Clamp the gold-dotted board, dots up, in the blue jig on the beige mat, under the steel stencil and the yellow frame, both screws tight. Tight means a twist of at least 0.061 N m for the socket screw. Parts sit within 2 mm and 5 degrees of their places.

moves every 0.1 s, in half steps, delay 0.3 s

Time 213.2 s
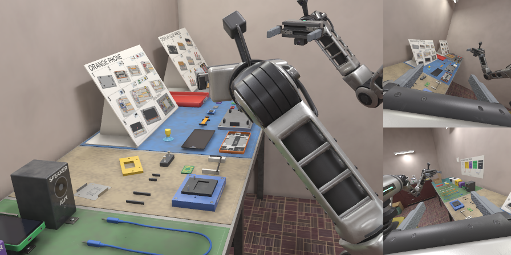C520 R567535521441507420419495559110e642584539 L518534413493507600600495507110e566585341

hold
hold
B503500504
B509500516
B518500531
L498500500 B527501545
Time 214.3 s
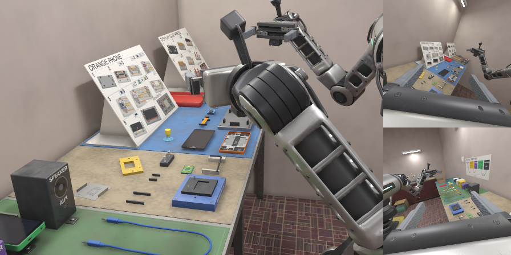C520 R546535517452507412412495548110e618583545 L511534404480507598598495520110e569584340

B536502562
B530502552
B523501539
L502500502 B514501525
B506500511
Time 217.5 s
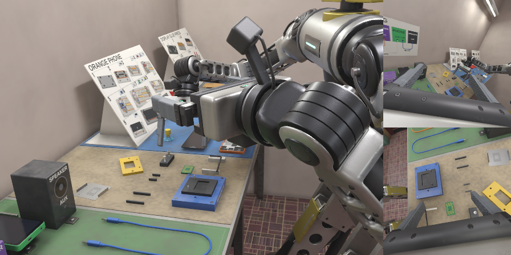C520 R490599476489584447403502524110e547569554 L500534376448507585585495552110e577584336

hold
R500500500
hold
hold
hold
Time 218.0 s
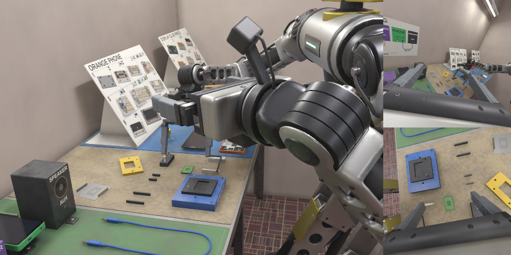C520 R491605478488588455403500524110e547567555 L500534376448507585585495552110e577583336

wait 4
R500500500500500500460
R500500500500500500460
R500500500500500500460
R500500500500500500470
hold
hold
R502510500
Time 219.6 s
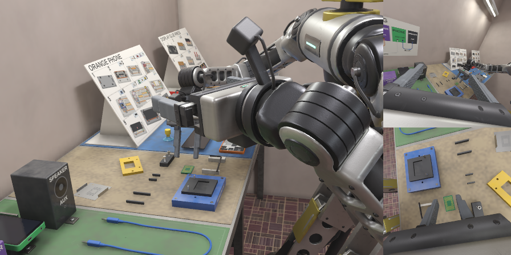C520 R492607478489588455403500524042e548568555 L500534376448507585585495552110e577584336

R500514500
hold
hold
R500498500500500500460
R500500500500500500460
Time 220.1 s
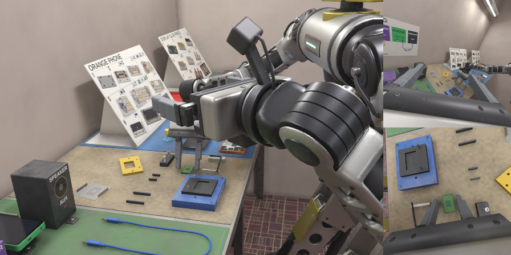C520 R492616479489588454403500523042e549570554 L500534376448507585585495552110e577583336

R500500500500500500467
hold
hold
hold
R500472500
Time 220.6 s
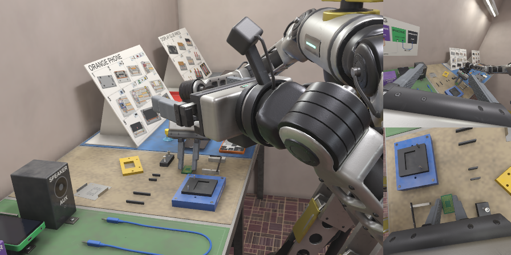C520 R492616479489588454403500523027e549570554 L500534376448507585585495552110e577584336

R502442496
R506420474
R514414446498502500500
R523438416500504500500
R529472396500504500500
R529500392500504500500
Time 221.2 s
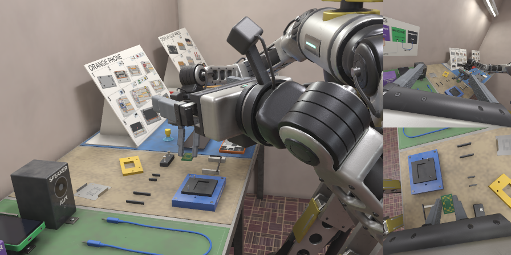C520 R493602475489588454403500524027e546568554 L500534377448507585585495552110e577584336

R525520404500504500500
R519532434
R510538464498502500500
R504532486
R502524496
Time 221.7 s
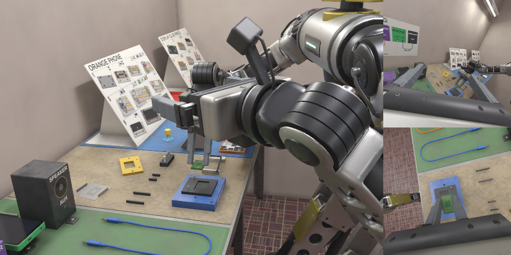C520 R500599449487588455404500527027e533574538 L500534376448507585585495552110e577584336

R500514500
R500510500
R500506500
hold
hold
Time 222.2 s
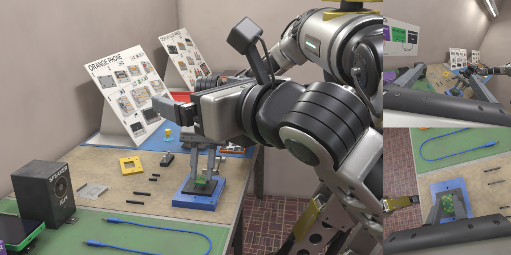C520 R501606446487588454404500528027e534578535 L500534376448507585585495552110e577583336

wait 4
R498502502
R498506502
R498510502
R500512500
R500512500
R500508500
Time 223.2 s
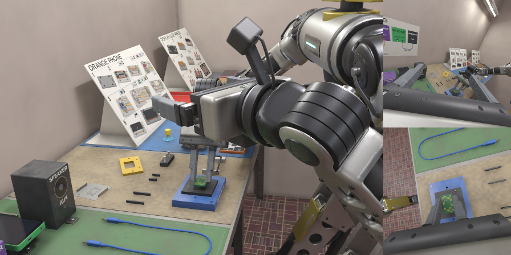C520 R501607446487588455404500528027e535578535 L500534376448507585585495552110e577584336

R500504500
R500502500
hold
hold
R500500500500500500512
hold
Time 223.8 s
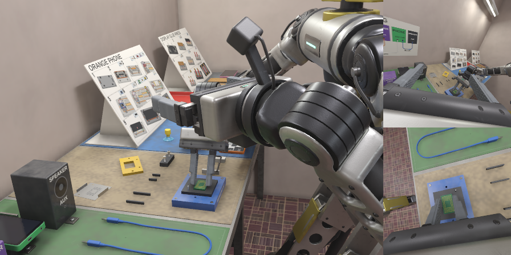C520 R501610446487588455404500528027e535579535 L500534376448507585585495552110e577584336

hold
hold
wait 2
R496472500
R484446502500500500510
R448438508500502500500
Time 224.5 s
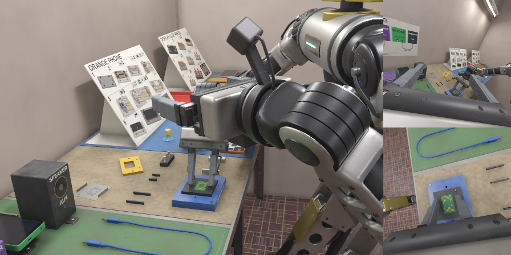C520 R501610446487588455404500528039e535579535 L500534376448507585585495552110e577584336

R410446513500506500516
R386464515498506500500
R378484517498508500511
R374494517498510502500
R374498517498510502510
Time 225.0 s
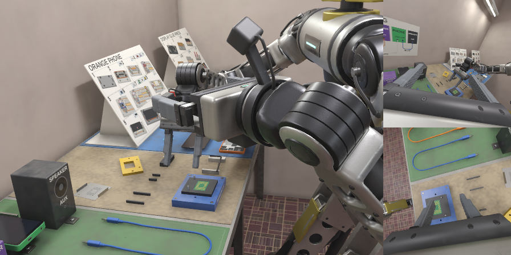C520 R486597448485588455405500531060e528573533 L500534376448507585585495552110e577584336

R372502519498510502500
R374508519498510502500
R382520517498508504500
R396534513498508504500
R428542511
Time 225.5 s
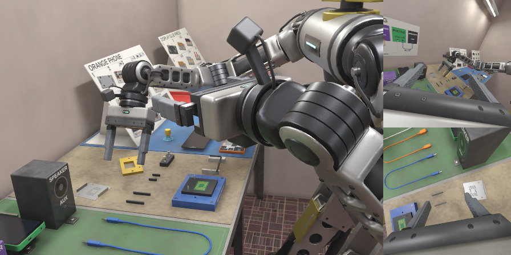C520 R452596453482587454408501538081e517565524 L500534376448507585585495552110e577584336

R460544506
R482536504
R494526502502502502500
R498518502
R498512500
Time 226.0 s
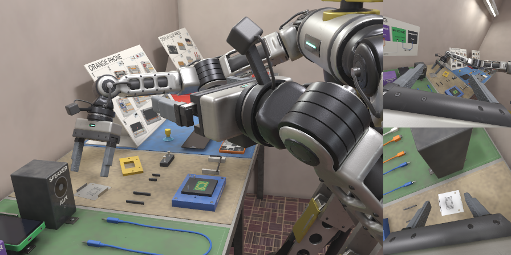C520 R432604456479586454409501542081e510559509 L500534376448507585585495552110e577583336

R500506500
hold
hold
hold
hold
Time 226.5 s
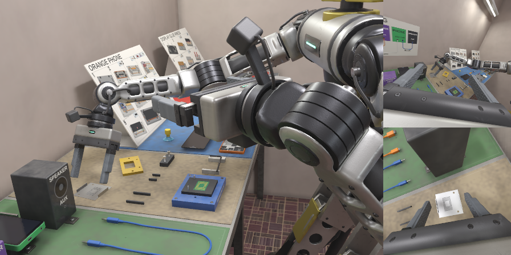C520 R432608456478586454410500543081e510560508 L500534376448507585585495552110e577583336

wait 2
R502514500
R502526500498500500500
R502530500
R502522500500498500500
R502516500
R500512500
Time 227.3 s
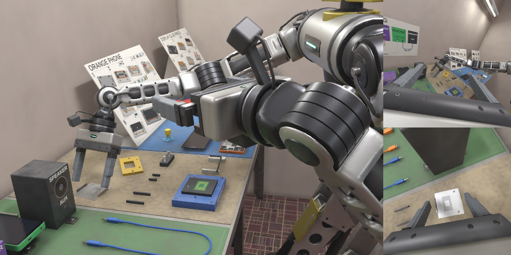C520 R432612456478586454410500543081e511561508 L500534376448507585585495552110e577584336

hold
hold
R500500500500500500460
R500500500500500500460
R500500500500500500460
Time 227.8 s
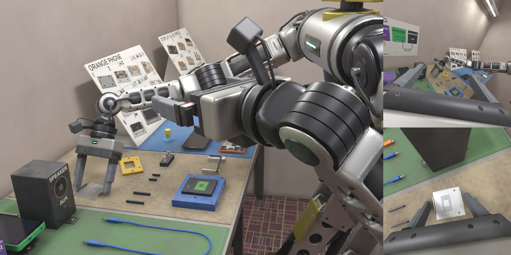C520 R432615456479586454409500542081e511562506 L500534376448507585585495552110e577584336

R500500500500500500490
R500500500500500500490
R500500500500500500490
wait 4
R500474500
R504448500
R526426496e506502538
R552422494500498500500
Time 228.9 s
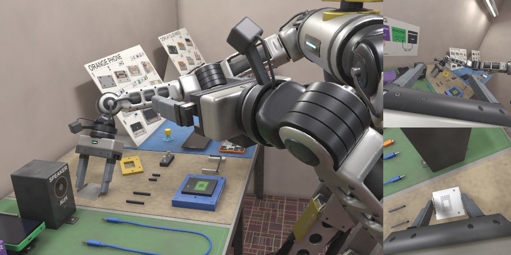C520 R432615456479586454409500542067e511562506 L500534376448507585585495552110e577584336

R580438491498494500500
R602460487498492498500
R612482485500492498500
R616494483500490498500
R618500483500490498500
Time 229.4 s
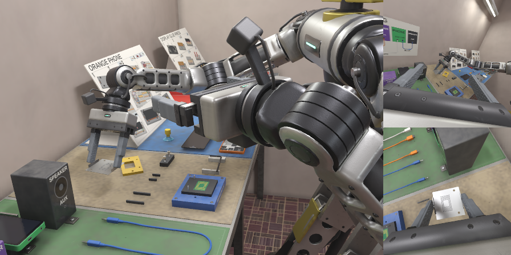C520 R445597454479586453408499540067e514563518 L500534376448507585585495552110e577584336

R616502483500490498500
R616504483500492498500
R614510485500492498500e538528522
R602518487498492498500
R584524489500494498500
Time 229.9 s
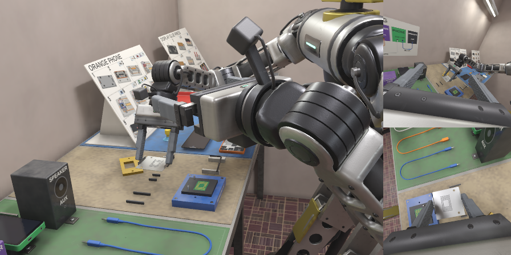C520 R477595450483586452405499532067e524570532 L500534376449507585585495552110e577584336

R558528491500496498500
R534530494
R514526498
R504520500
R502514500
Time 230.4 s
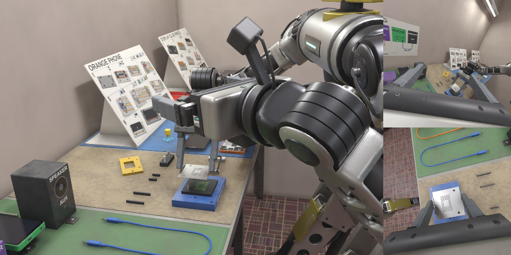C520 R499601447486586451404500528067e533576536 L500534376448507585585495552110e577584336

R500508500
R500504500
R500502500
hold
hold
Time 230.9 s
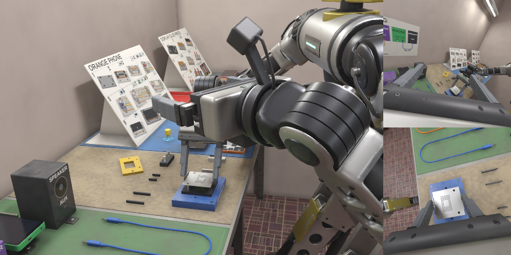C520 R500605447486586451404500528067e536578537 L500534376448507585585495552110e577584336

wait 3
R500504500
R500508500
R500512500
R500516500
R500514500
R500510500
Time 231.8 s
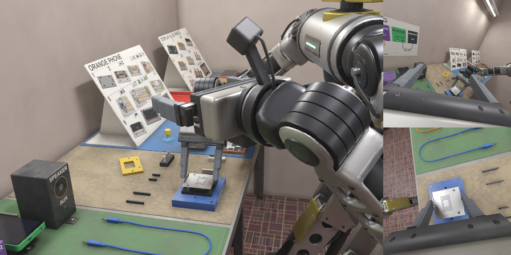C520 R500607447486586451404500528067e536578537 L500534376448507585585495552110e577584336

hold
hold
R500502500500500500512
hold
hold
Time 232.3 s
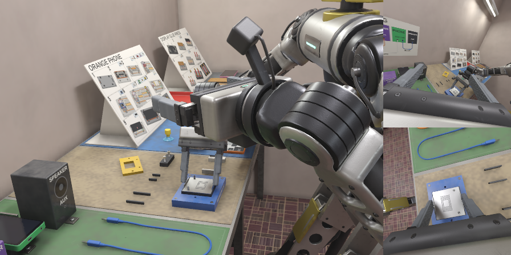C520 R500609447486586451404500528067e537579537 L500534376448507585585495552110e577584336

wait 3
R496472504500502500500
R488444508500510500500
R464442520500544500500
R442454535502580498497
R430468547502598498500
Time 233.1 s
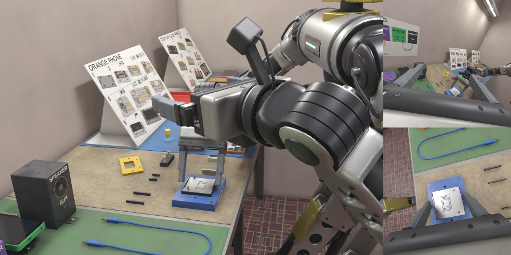C520 R500607447486586451404500528079e537579537 L500534376448507585585495552110e577584336

R426482551500604500500
R424492553500606500500e476504464
R428498555502604500496e454472474
R429500557502604500500e438442483
R431502559502604500500e434428479
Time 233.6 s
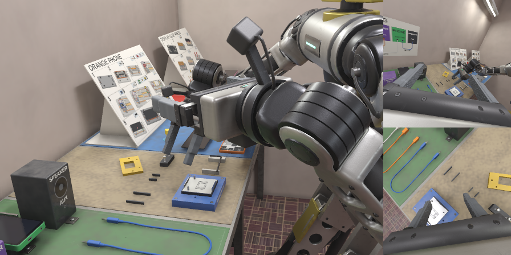C520 R484596457458586472446501584076e533578533 L500534376448507585585495552110e577584336

R433504557500604498500e438426471
R438510553500604498500e444426464
R444520551500604500500e450430456
R452530548500600500500e458436450
R468534534500584500500e472458450
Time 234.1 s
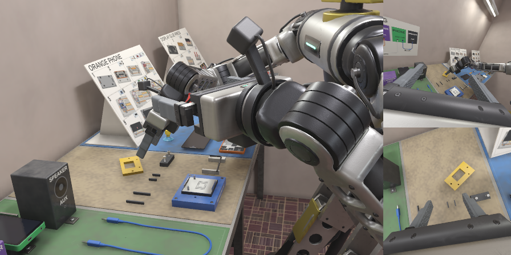C520 R467596471453587516531500595072e518564526 L500534376448507585585495552110e576584335

R482536520500562502500e486486456
R492532510498532502500
R496524504498510500500
R498516500
R500512500
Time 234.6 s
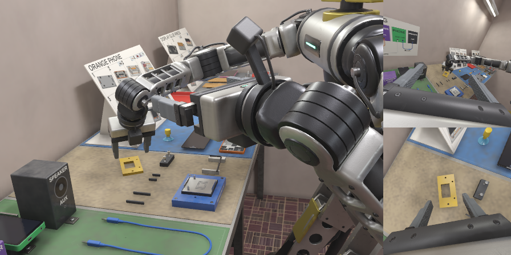C520 R454604483485587547595500532072e508551513 L500534376448507585585495552110e577584336

hold
hold
hold
hold
hold
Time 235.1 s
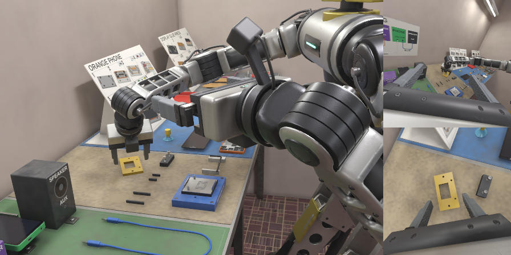C520 R454608484487587547596500527072e508553512 L500534376448507585585495552110e577584336

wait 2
R498514500
R498526500500502502500
R498528500
R500522500
R500518498
R500512498
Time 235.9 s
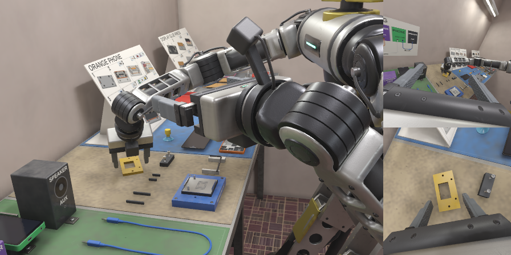C520 R453612484486587547596500527072e509554511 L500534376448507585585495552110e577584336

hold
hold
R500500502500500500460
R500500500500500500460
R500500500500500500460
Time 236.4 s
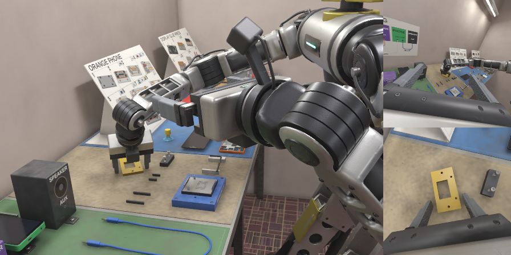C520 R453615484486587547596501527072e509556510 L500534376448507585585495552110e577584336

R500500500500500500490
R500500500500500500490
R500500500500500500490
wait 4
R500476500
R502450498500494500500
R510434492500468500500
R522434484502438500500
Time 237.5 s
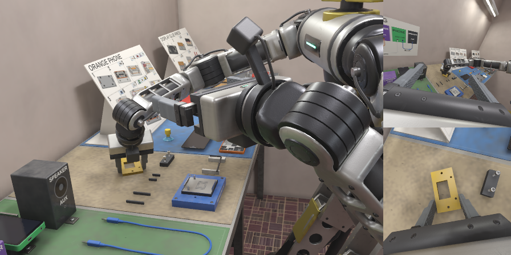C520 R454615484487587547596500527056e509556510 L500534376448507585585495552110e577584336

R536444476502418500500
R546460468500408498500
R554474462500404498500
R558484461502404500500
R562492459500404500500
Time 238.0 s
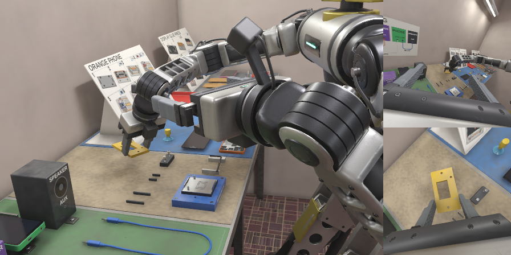C520 R459599479465587535572501570056e510549523 L500534376448507585585495552110e577584336

R566498457500404498500
R568500457500404500500e534484554
R570502457500404500500e532482548
R572504459500404500500e530484538
R574508459500404500500
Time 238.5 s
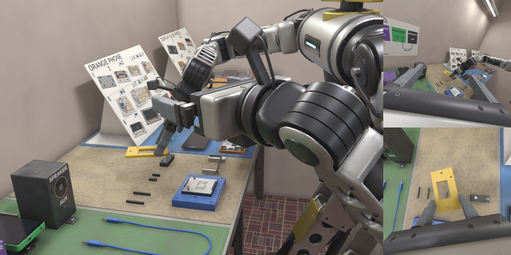C520 R476596468451587495488500599056e518545540 L500534376448507585585495552110e577584336

R572514463500406500500
R566522467500414498500
R548526476498436498500
R530526484498458500500
R516524494500480500500
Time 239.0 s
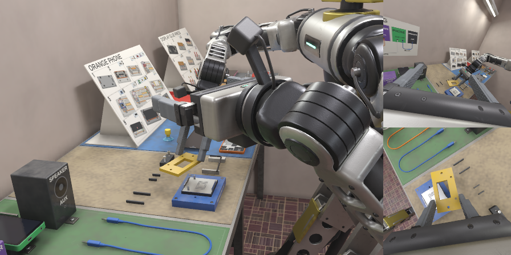C520 R496598457473587459415499553056e525541550 L500534376448507585585495552110e577584336

R506518498500494500500
R502514500
R500510500
hold
hold
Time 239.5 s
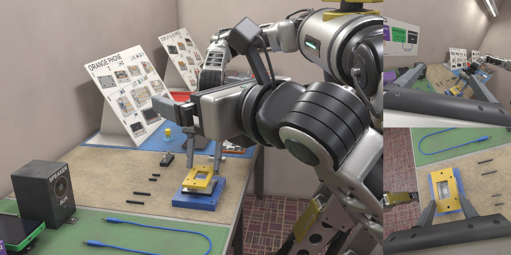C520 R502604455486587453404500528056e526543550 L500534376448507585585495552110e577584336

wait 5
R500504500
R498508500
R500512500
R500514500e498500498
R500512500
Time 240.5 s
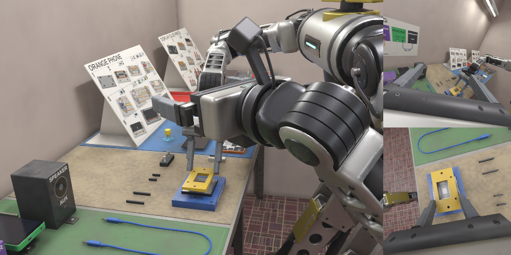C520 R502605455486587453404500528056e526544550 L500534376448507585585495552110e577584336

R500508500
R500506500
hold
hold
R500500500500500500512
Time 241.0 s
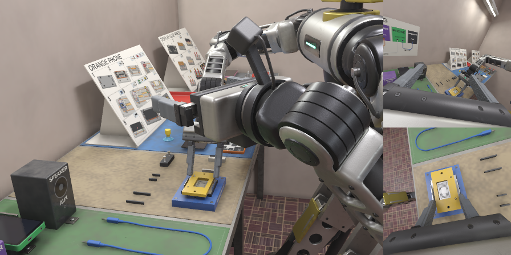C520 R502609455486587453404500528056e525545549 L500534376448507585585495552110e577584336

hold
hold
R500500500
hold
hold
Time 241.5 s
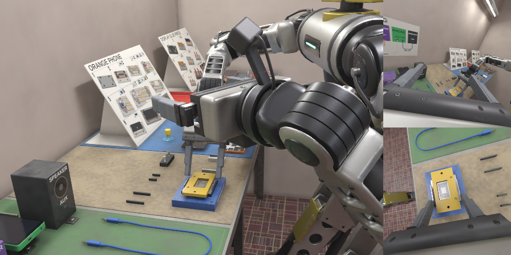C520 R502609455486587453404500528068e525545549 L500534376448507585585495552110e577584336

R498476504502488500500
R496454510506474500488
R488458522512452500500
R484472532516434500500
R478478538516422500489
R472486548518410504500
R466492556520400508490
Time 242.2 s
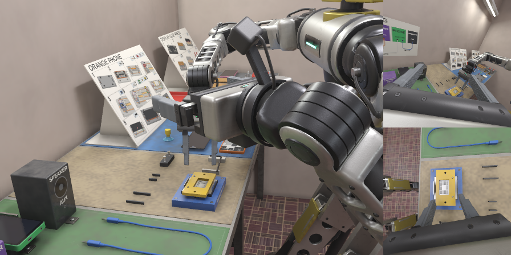C520 R501602457495589455400499508056e524539549 L500534376448507585585495552110e577584336

R459496562518392514500
R455498564516390518490
R451504564514390522500e486484482
R449508562510390524500e494482492
R449512558504390524500
